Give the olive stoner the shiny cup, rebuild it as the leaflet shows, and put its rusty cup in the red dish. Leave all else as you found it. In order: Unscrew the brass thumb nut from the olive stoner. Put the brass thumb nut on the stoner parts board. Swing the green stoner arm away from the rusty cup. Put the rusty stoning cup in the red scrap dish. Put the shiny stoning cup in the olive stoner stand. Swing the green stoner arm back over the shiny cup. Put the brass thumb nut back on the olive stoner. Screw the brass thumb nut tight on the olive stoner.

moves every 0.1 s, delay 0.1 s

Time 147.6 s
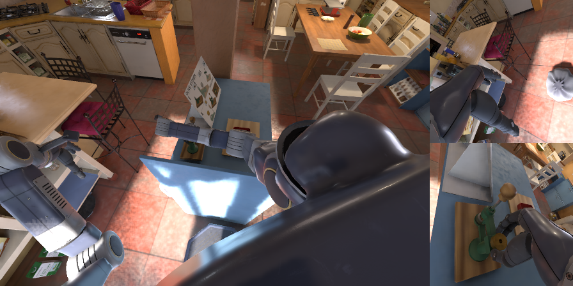C556 R468668371500600501560499580033t515522625i524570625m506570625r490543556l478542551e526611324 L387614308500600500558500418096t515512623i521394624m504394625r487393622l472396602e427622244 E464556

R502500498499445500500
R501500498500445500500t500498500r500499502l500499501e550495499
R500500499500445500500r500498504l501498503
R500500499500449500500r500499503l501498505e536477511
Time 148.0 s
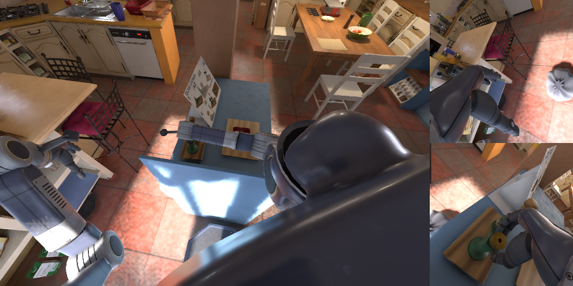C556 R467668371501600500483500599040t514520625i524573625m506574625r490543556l478541551e548612323 L387614308500600500558500418096t515512623i521394624m504394625r487393622l472396602e427622244 E464556

R500499499499454501500r500499506l500499505
R500499499499459501500l500500503
R500498500499465501500r500499505l500500502
R501498500500469501500r500500502l500500502
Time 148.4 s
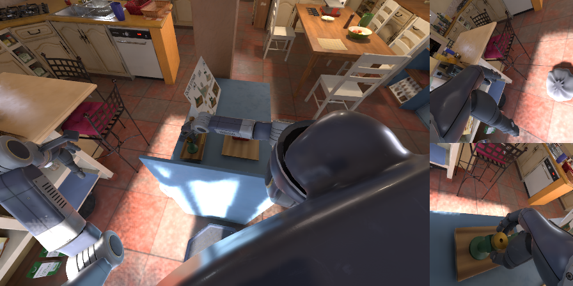C556 R467669370501600500423501564040t514519625i524574625m506574625r490541563l478539557e560601329 L387614308500600500558500418096t515512623i521394624m504394625r487393622l472396602e427622244 E464556

R501498501500471500500r500500502
R500498501499471500500l501500501
R499498500499469500500
R499499498500467501500
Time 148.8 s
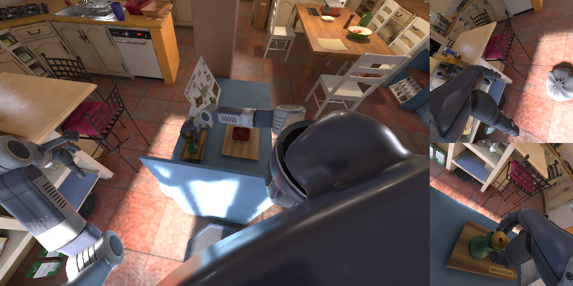C556 R468668371501600500403501524040t514519625i524574625m506574625r490540566l478539559e559593334 L387614308500600500558500418096t515512623i521394624m504394625r487393622l472396602e427622244 E464556

R499499498500464501500e474503506
R500500499500457500500
R500498499500454500500
R499498497500470500500
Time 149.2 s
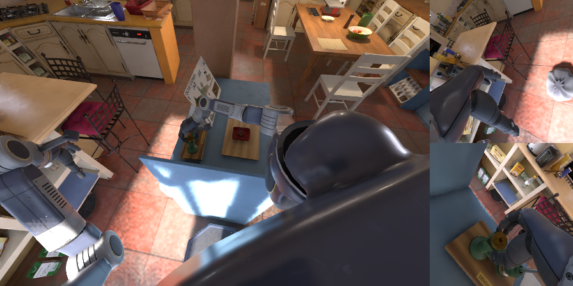C556 R468668371501600500405501468040t514519625i524574625m506574625r490540566l479539559e548594336 L387614308500600500558500418096t515512623i521394624m504394625r487393622l472396602e427621244 E464556

R499498498500489500500
hold
hold
hold
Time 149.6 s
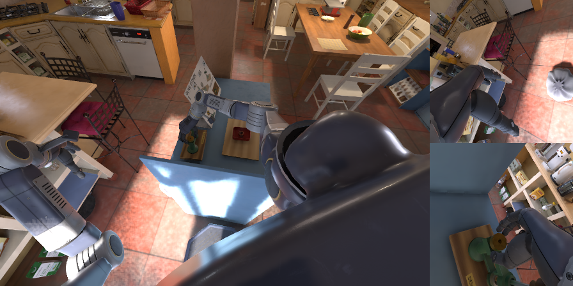C556 R467668371500600500417500444040t514519625i524574625m506574625r490540566l479539559e540593338 L387614308500600500558500418096t515512623i521394624m504394625r487393622l472396602e427621244 E464556

hold
hold
R501499499
R501499499
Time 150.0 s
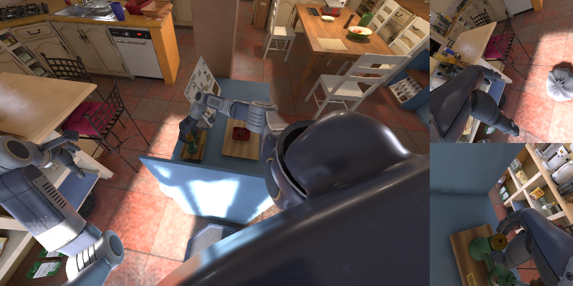C556 R467668371501600500417500444040t514519625i524574625m506574625r490540566l479539559e539593338 L387614308500600500558500418096t515512623i521394624m504394625r487393622l472396602e427621244 E464556

hold
hold
hold
Rt501506500i500496501m500495500
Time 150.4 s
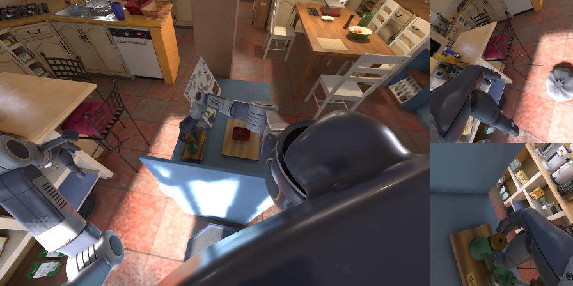C556 R468668371501600500417500444040t514519625i524574625m506574625r490540566l479539559e539593338 L387614308500600500558500418096t515512623i521394624m504394625r487393622l472396602e427621244 E464556

R500500498
Rt500505500i500495500m500495500
R500499498500501501500t500503499i500498499m500498499
R501499498500505501500t501511497i499495498m500496498r500500498l500500498
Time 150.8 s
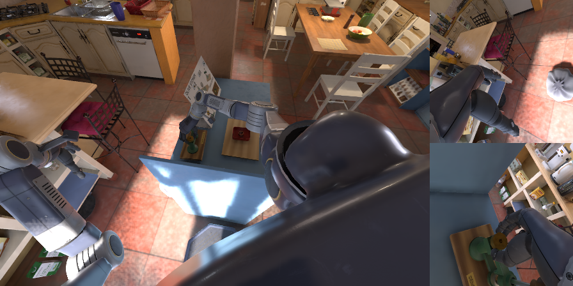C556 R467668371500600500417500444031t515524625i524570626m506570626r490540566l479539559e539593338 L387614308500600500558500418096t515512623i521394624m504394625r487393622l472396602e427621244 E464556

R501499499501512500500t502518495i499493498m500493497r500500497e513500499
R501499499501527499500t502520494i499491498m500491497r500500497l500500497
R501499499500541500500t502517495i499492498m500492497r500500497
R501499499500542501500t502517495i499491498m500491497r500500497l501501498e534501492
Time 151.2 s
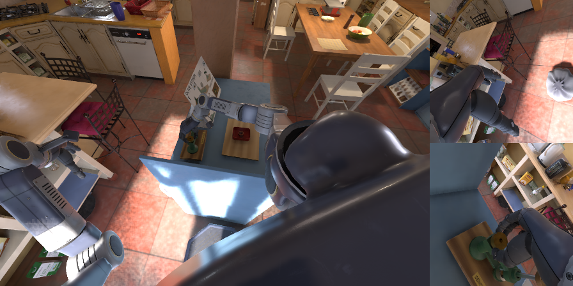C556 R468669371501600500404501471028t515526624i524569625m506570625r490540563l479539556e547594336 L387614308500600500558500418096t515512623i521394624m504394625r487393622l472396602e427622244 E464556

R500499499500536500500t502519495i498490498m500489497r500500497l501501498
R500499499500532500500t503521493i498488497m499488496r500500497l500501498e515494498
R500499498500532500500t503522493l500500498e512504493
R500499498500532500500t502515496i499492498m500492497r500501497l500500498e507517487
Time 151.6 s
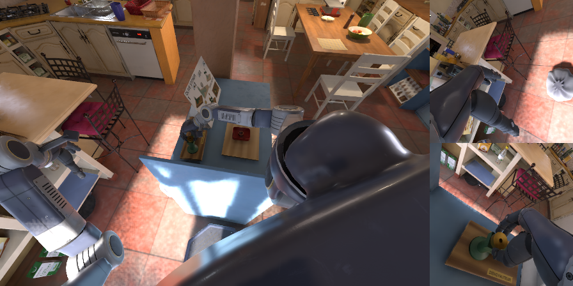C556 R468669371501600500403500525028t515526624i524569625m506569625r490540559l479541554e559594334 L387614308500600500558500418096t515512623i521394624m504394625r487393622l472396602e427622244 E464556

R500499499500532500500l500501498
R500499499500533500500t502516496
R500499499501538500500t503518495i498491498m500491497r499501499l500501499
R500499499501545500500
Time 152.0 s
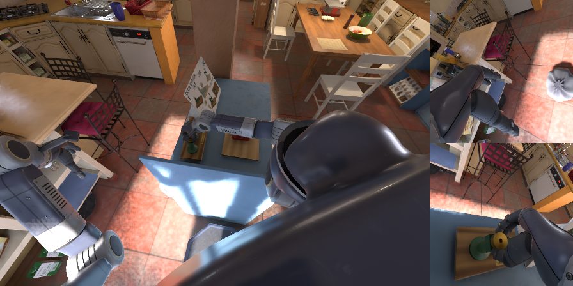C556 R467669371500600499426500568028t515526624i524569625m507569625r490541557l478542552e560602328 L387614308500600500558500418096t515512623i521394624m504394625r487393622l472396602e427622244 E464556

R500499499501550499500t503517495r500501499e467529484
R501499500500553499500i499492498r500501499
R501499500500555499500e451509500
R501499500500556499500
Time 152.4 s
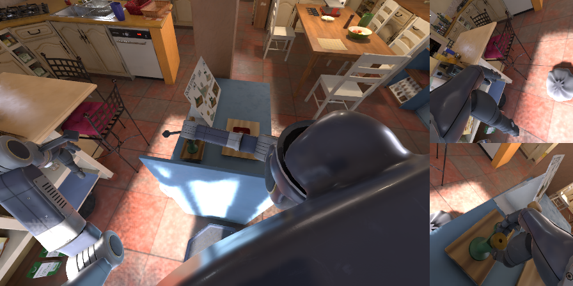C556 R467669371499600499492500600028t515525624i524568625m507569625r490542556l478542551e548614320 L387614308500600500558500418096t515512623i521394624m504394625r487393622l472396602e427622244 E464556

R501498500501556499500t502517496m499493498e443493508
R501498500501556499500
R501498499500543499500
R502498498499521499500
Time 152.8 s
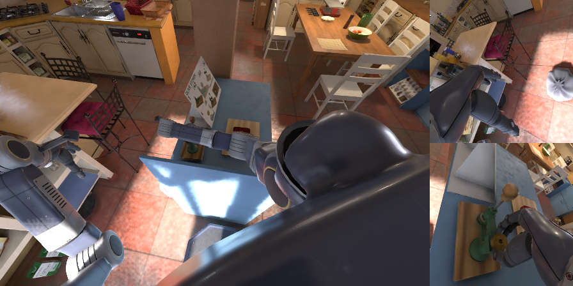C556 R467669371499600501567500574028t514525624i524567625m506568625r490543556l478542551e526613322 L387614308500600500558500418096t515512623i521394624m504394625r487393622l472396602e427622244 E464556

Rt504517496i499494499r500501500
Rt503510498i499497500m500496499
Rt503511498i499496499
R501499499500498500500t501506499i499498499m500498499
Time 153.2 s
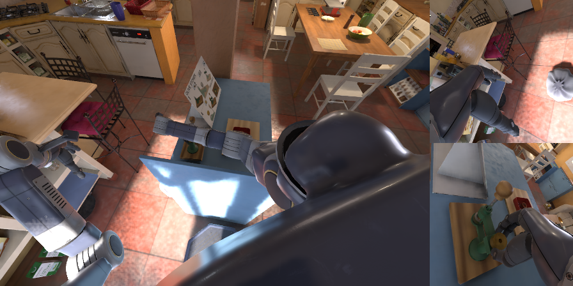C556 R468668371500600500574500567029t516525624i524568626m506568625r490543556l478542551e520611322 L387614308500600500558500418096t515512623i521394624m504394625r487393622l472396602e427622244 E464556

R501499499500493500500t499500500i500499500m500500499r500499500
R501499499500480500500t499499500i500501500m500502500e519503501
R501499499500461499500t499498500i500502500m500503500
R502500499500449499500t499497499i500504499m500504500e550509496
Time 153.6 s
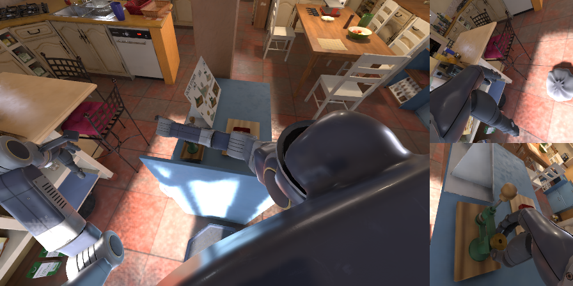C556 R468668371500600500557500582032t515523625i524569625m506570625r490542556l478542551e525612322 L387614308500600500558500418096t515512623i521394624m504394625r487393622l472396602e427622244 E464556

R502500498500445500500i500504500
R501500498499445500500t500498500e551500495
R500500498499445500500r500499502l500499501e546490501
R500500499500447500500r500498506l500499503
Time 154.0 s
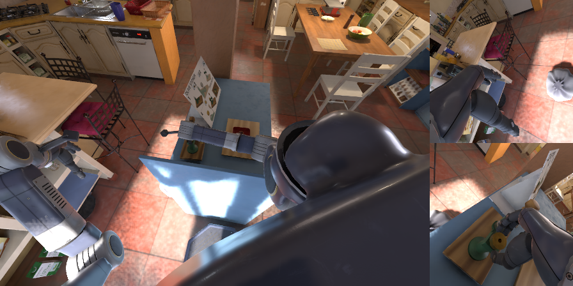C556 R467669371501600500479500598039t515520624i524574625m506574625r490542556l478542551e546615320 L387614308500600500558500418096t515512623i521394624m504394625r487393622l472396602e427622244 E464556

R500500499500452501500m501501500l500499504e531474515
R500499499499457501500l501497504
R501498500499462501500r500500502l501498503
R501498500500466501500r500500502l501499503
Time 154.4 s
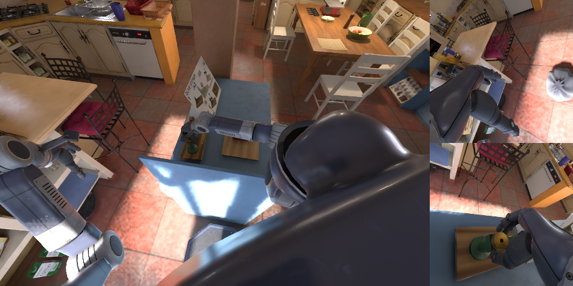C556 R467669371501600500421501561040t515519624i524574625m506574625r490540562l479539556e559605326 L387614308500600500558500418096t515512623i521394624m504394625r487393622l472396602e427622244 E464556

R501498501500469500500r500500502
R500498501500469500500r500500502l500500502
R499498500499467501500r500500502
R499499498499465501500
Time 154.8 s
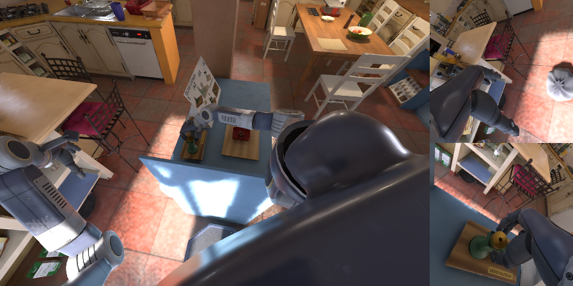C556 R468669371501600501402501518040t515519624i524574625m507575625r490540565l479539559e559596332 L387614308500600500558500418096t515512623i521394624m504394625r487393622l472396602e427622244 E464556

R500499498500463500500
R500499499500456500500
R499499499500455500500e450488514
R498498498500472501500
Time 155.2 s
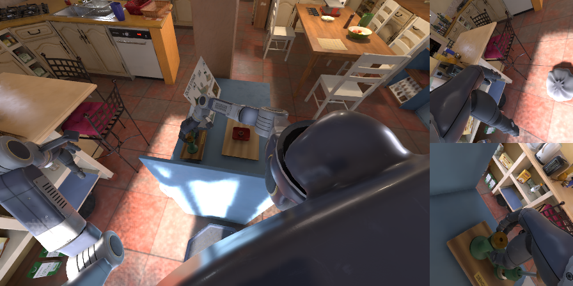C556 R468669371500600500409500459040t515519624i524574625m507575625r490540566l479539559e547596335 L387614308500600500558500418096t515512623i521394624m504394625r487393622l472396602e427622244 E464556

hold
hold
hold
hold
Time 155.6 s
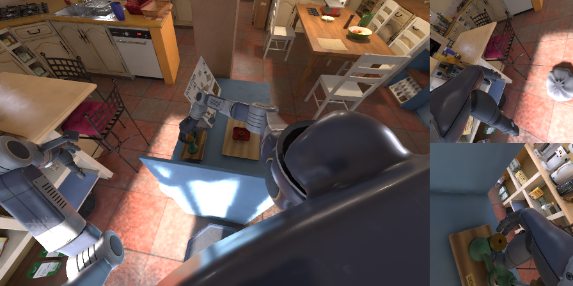C556 R467668371500600500417500445040t515519624i524574625m507575625r490540566l479539559e540594337 L387614308500600500558500418096t515512623i521394624m504394625r487393622l472396602e427622244 E464556

Rt500501500i500499500
R500500499t500505500i500495500m500496500
hold
Rt500505500i500495500m500496500
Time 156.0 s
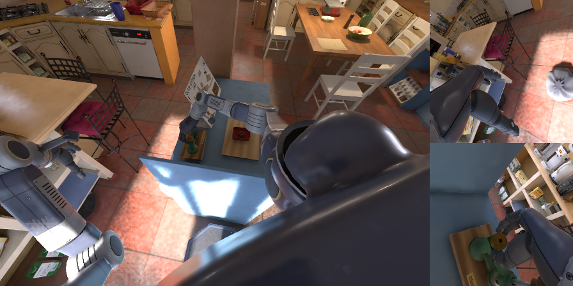C556 R467669371500600500417500445035t515522624i524571625m507572625r490540566l479539559e539594337 L387614308500600500558500418096t515512623i521394624m504394625r487393622l472396602e427622244 E464556

Rt500501500i500499500
R501499498500505500500t501513497i499493499m500495499r500500499l500501499
R501500499500512500500t503527491i498486496m499489496r500500497l501501498
R501500499501527499500t504531489i498484495m499487495l501501497e528506493
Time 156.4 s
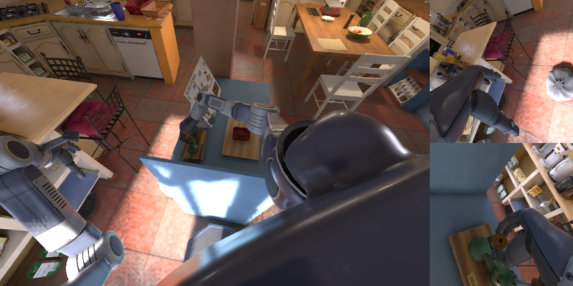C556 R468669371500600500414500450030t514525624i524569626m507569625r490540565l479539558e541594337 L387614308500600500558500418096t515512623i521394624m504394625r487393622l472396602e427622244 E464556

R501500499501542499500t503522493i498488496m499491496r500500497
R501499499501543501500t503516496i498491498m500494498r500500497l500500498e537502490
R501499499500538501500i498490498r500500497l500500498
R500500499500535500500t503517495i498489497m500492498r500500497l500500498e516499495
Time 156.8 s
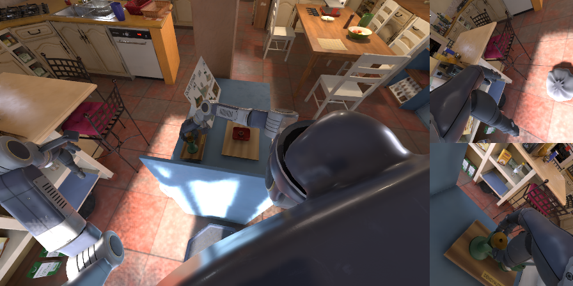C556 R468669371501600501400500503029t514526624i524570625m506570624r490540561l479540555e555597334 L387614308500600500558500418096t515512623i521394624m504394625r487393622l472396602e427622244 E464556

R500500498500533500500e510512488
R500499498500533500500t502513497i499491498m500494499r500501497l500501498e505523482
R500499499500534500500t502511497i499492498m500495498l500501498
R500500499500536500500t503514496i499491498m500494498
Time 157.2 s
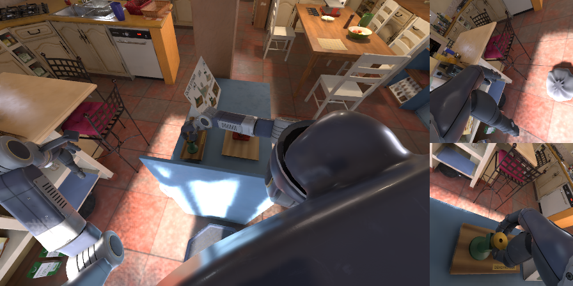C556 R467669371500600500414500551029t514526624i524569625m506569625r490541558l479540553e561601328 L387614308500600500558500418096t515512623i521394624m504394625r487393622l472396602e427621244 E464556

R500499499500541500500t503517496i498490498m500493498r499501499l500501499
R500499499501546500500t503520494i498489497m500492497l500501499
R500499500501551499500i498488497r499501499e464521489
R501499500500554499500r500501499
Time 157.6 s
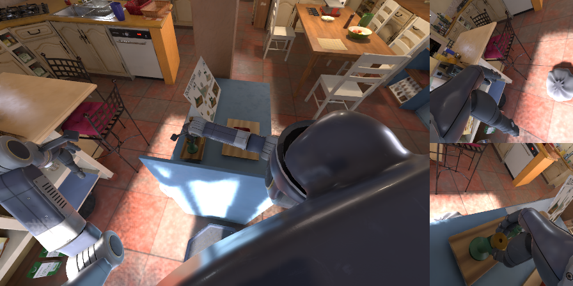C556 R467669371499600500461500592029t514526624i524569625m506569624r490542557l478542551e554614319 L387614308500600500558500418096t515512623i521394624m504394625r487393622l472396602e427622244 E464556

R501499500501556499500i499489497e449503505
R501499500501556499500
R501499500500556499500t503519495m499493498r500501500e443488510
R501498500500553499500
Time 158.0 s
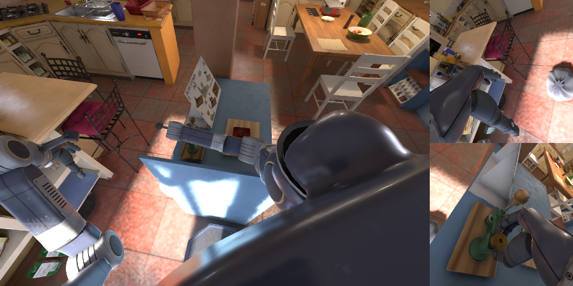C556 R467669371499600500541500591029t514525624i524568625m507568624r490542556l478542551e535616320 L387614309500600500558500418096t515512623i521394624m504394625r487393622l472396602e427622244 E464556

R501498499500535499500
Rt504519495i498491498m500494498
Rt505516496i498493498m500495498
R502498499500501500500t505513497i499494498m500497499
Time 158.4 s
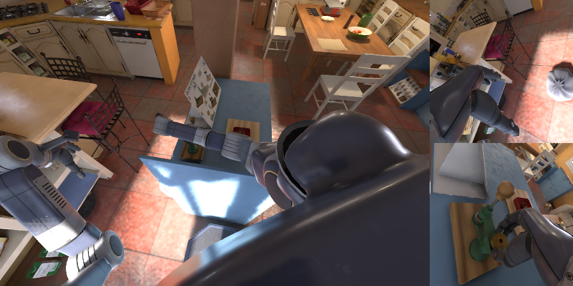C556 R468669371500600500574500567029t514525624i524568625m506568624r490543556l478542551e520612321 L387614308500600500558500418096t515512623i521394624m504394625r487393622l472396602e427622244 E464556

Rt504515497i499493499m500496499
Rt503518495i499491498m500495498
Rt503520495i498490498m500494498
Rt502518495e499494505
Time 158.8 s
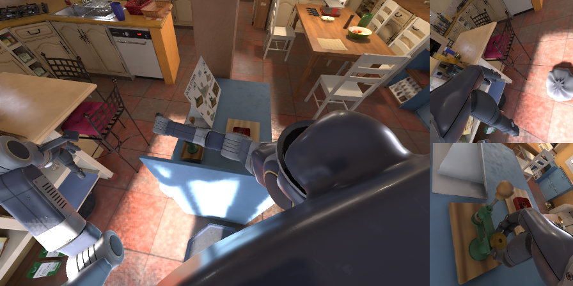C556 R468669371500600500575500567029t515525624i524569625m506569624r490543556l478542551e520612321 L387614308500600500558500418096t515512623i521394624m504394625r487393622l472396602e427622244 E464556

Rt503517495m500495498e501491509
Ri499491497e501490510
Rt503516496
hold
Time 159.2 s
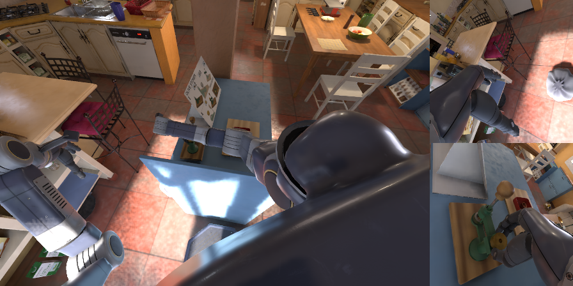C556 R467669371500600501575500567029t515525624i523569625m506568624r490543556l478542551e520610324 L387614308500600500558500418096t515512623i521394624m504394625r487393622l472396602e427622244 E464556

Rt503519495i499490498m500494498
Rt503521494i499489497
hold
Rt503520494
R501499499500497500500t501510498i499495499m500497499
R501499499500492500500t501500500i500501500m500500501
R501499499500479500500t500498500i500502500m500502500
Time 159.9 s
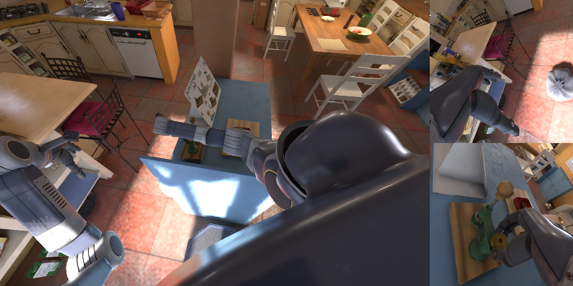C556 R468669371500600500573500568029t515525624i524569625m506568624r490543556l478542551e521609324 L387615308500600500558500418096t515512623i521394624m504394625r487393622l472396602e427622244 E464556

R501499500500461500500t499498500i500503500m500503500e538506501
R502500499500449500500t499497500i500504500m500504499
R502500498500446500500m500502500e553502498
R501500498500445500500
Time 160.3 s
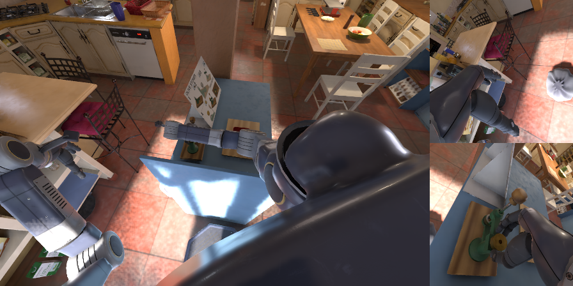C556 R468669371500600500530500595036t515521624i524572625m506572624r490543556l478542551e536612324 L387615308500600500558500418096t515512623i521394624m504394625r487393622l472396602e427622244 E464556

R500500498500444500500t500499500m500501500r500500503l500499501e547487504
R500500498500448500500m500501500r500500504l501498505
R500499499499454500500m500501501r500496505l500499504e528471516
R500499498499458501500r500498505l501498504
